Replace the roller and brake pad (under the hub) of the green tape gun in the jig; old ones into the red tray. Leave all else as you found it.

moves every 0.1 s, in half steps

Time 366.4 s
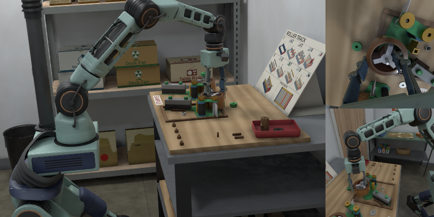C518 R548637704500600500420500440060e484546646

hold
R500500500
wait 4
R500498500500500500510
R500498500500500500509
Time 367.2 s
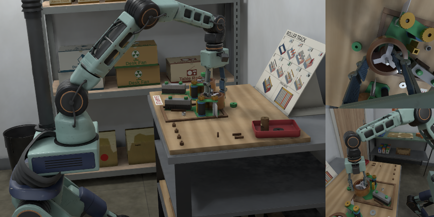C518 R548638704500600500420500440060e484546646

hold
hold
hold
R500494500
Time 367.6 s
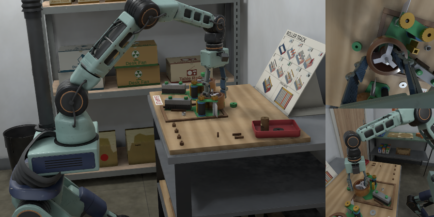C518 R548637704500600500420500440070e484546646

R500484500
R498468500
R498456500
R498440500
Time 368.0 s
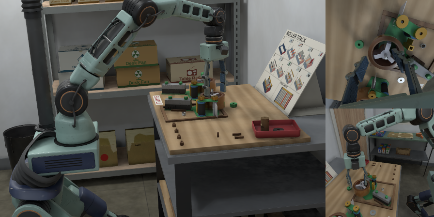C518 R547629704500600500420500440069e483545646

R494424503500500502493
R478418515
R454426532498500500485
R432448549
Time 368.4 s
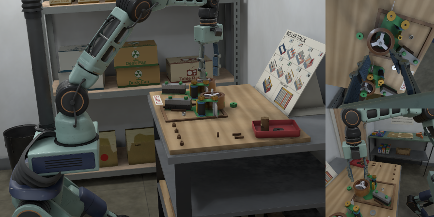C518 R541613709500600500420500440053e478541647

R415480559500500500488
R413510560
R415526559500500500493
R423548556e488496514
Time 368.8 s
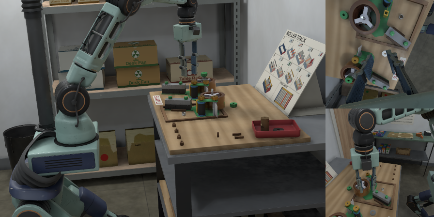C518 R522616722501600500420501440040e470536651

R441572542e502504512
R465590525
R481598512
R497582504
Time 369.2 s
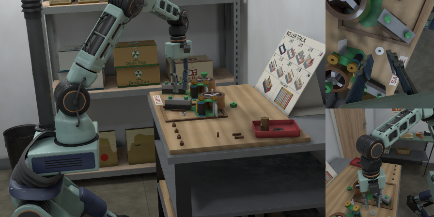C518 R515635727500600500420500440040e471538654

R500558500
R500530500
hold
hold
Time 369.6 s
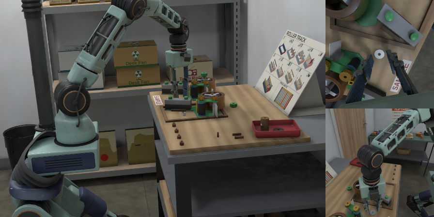C518 R515641727500600500420500440040e474540655

R500500500
R500510500
R502520500
R502522500
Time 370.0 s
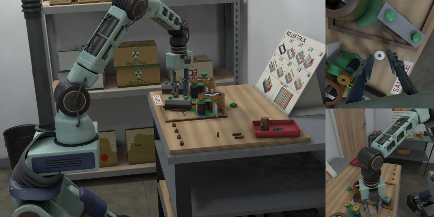C518 R515644727500600500420500440040e474540655

R500518500
hold
hold
R500502502500500500482
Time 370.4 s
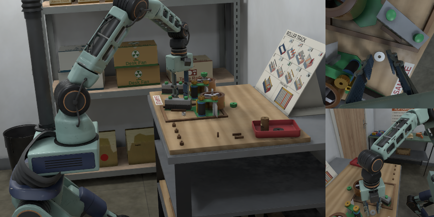C518 R515645727500600500420500440039e475541656

hold
hold
hold
hold
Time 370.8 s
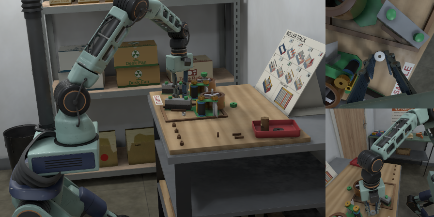C518 R515645727500600500420500440028e475541656

R500500500500500500492
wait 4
R500502500
hold
hold
R500492500
R500476500
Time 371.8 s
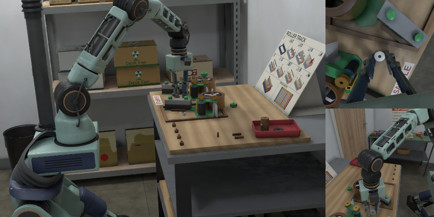C518 R515644727500600500420500440028e475541656

R502450498
R505430495
R518420486
R531422474
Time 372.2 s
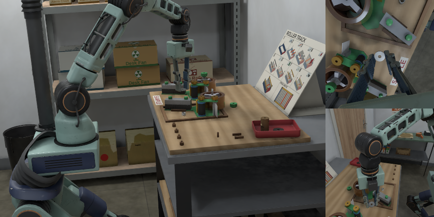C518 R517629725501600500420501440028e471538653

R547432460
R560448450
R570468445
R573480442
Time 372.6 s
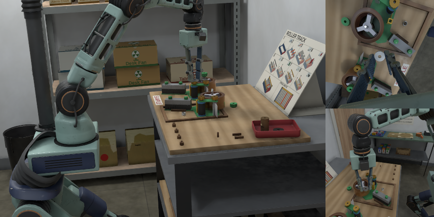C518 R531619714500600500420500440028e473537648

R570490445
R562496450
R542506466
R524512481
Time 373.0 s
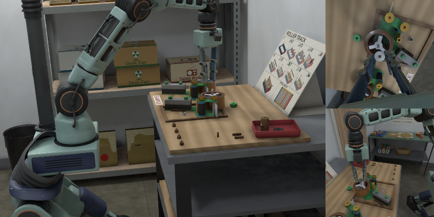C518 R542619705500600500420500440028e478540645

R509508493
hold
hold
hold
R501504496
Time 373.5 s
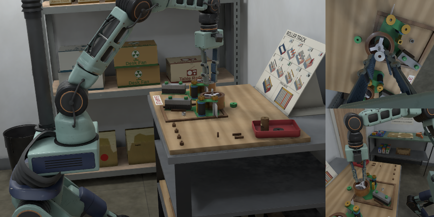C518 R543619704500600500420500440028e478541645

R505510491
R508514487
R508516485
R505518489
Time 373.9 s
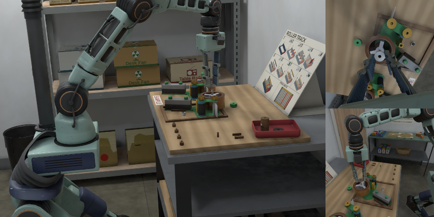C518 R544622702500600500420500440028e479541644

R501518496
R500518502
R500518502
R500516500
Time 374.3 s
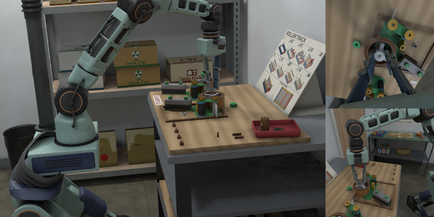C518 R545626701500600500420500440028e479541644

R500514500
R500508500
hold
hold
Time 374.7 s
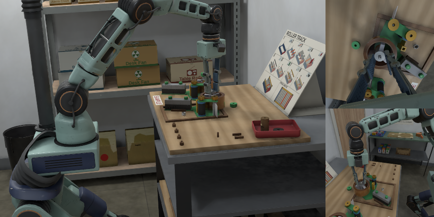C518 R544628701500600500420500440028e480542644

R500506500
R500512500
R498514500
R498510500
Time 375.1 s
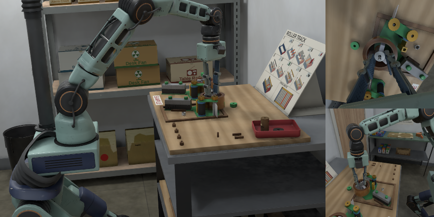C518 R544630701500600500420500440028e480542644

hold
R500502500
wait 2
R500502500500500500510
R500502500500500500509
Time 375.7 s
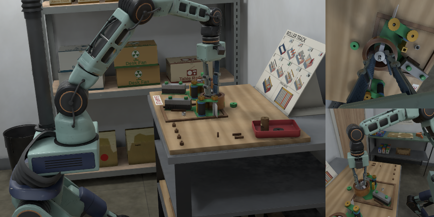C518 R544631701500600500420500440028e480542644

hold
hold
R502496502
R502488502
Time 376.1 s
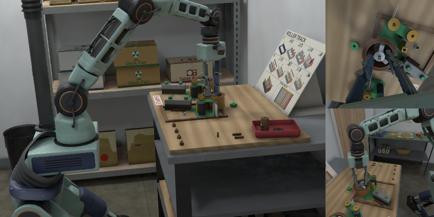C518 R544630701500600500420500440037e480542644

R500476500
R498462500
R487456494500500500497
R463458482500500500497
